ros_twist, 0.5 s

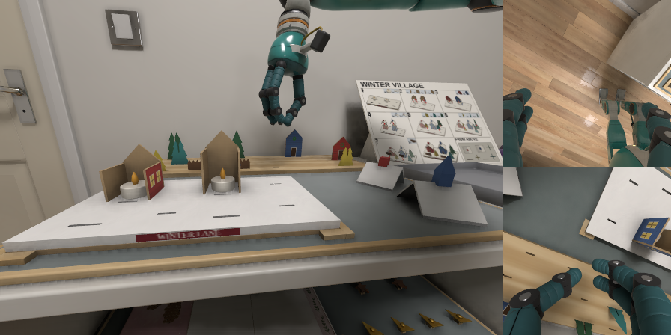R 436 -315 140, -1 11 -99, 1 99 11, 12, tips 0 -15 145, 12 14 146, -12 14 147. L 423 303 211, 0 0 -100, 0 -100 0, 126, tips 0 75 145, 12 -74 147, -12 -74 147. Base. Head -34 14. Camera 168 -53 126, 80 -55 -25, -57 -82 0

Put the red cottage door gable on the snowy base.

right_twist: {linear: {x: 0.003, y: -0.168, z: -0.016}, angular: {x: -0.02, y: 0.00, z: -1.34}}
right_gripper: {position: 0.013}
right_thumb: {thumb_x: 0.000, thumb_y: 0.000, thumb_z: 0.000}
right_index: {index_x: 0.000, index_y: 0.000, index_z: 0.000}
right_middle: {middle_x: 0.000, middle_y: 0.000, middle_z: 0.000}
left_twist: {linear: {x: 0.000, y: 0.000, z: 0.000}, angular: {x: 0.00, y: 0.00, z: 0.00}}
left_gripper: {position: 0.126}
left_thumb: {thumb_x: 0.000, thumb_y: 0.000, thumb_z: 0.000}
left_index: {index_x: 0.000, index_y: 0.000, index_z: 0.000}
left_middle: {middle_x: 0.000, middle_y: 0.000, middle_z: 0.000}
cmd_vel: {linear: {x: 0.000, y: 0.000}, angular: {z: 0.000}}
head: {pan: 0.00, tilt: 0.00}
